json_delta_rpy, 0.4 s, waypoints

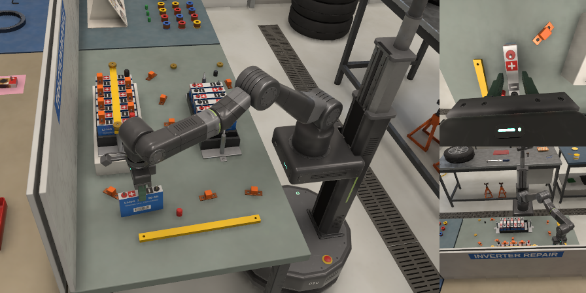R 738 271 83, 0 0 -100, 11 -99 0, 40. Base. Camera 765 1121 1067, -21 -70 -68, -97 21 8

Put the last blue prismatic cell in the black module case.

{"arm": {"position": {"x": -0.1, "y": -0.2, "z": -7.1}}}
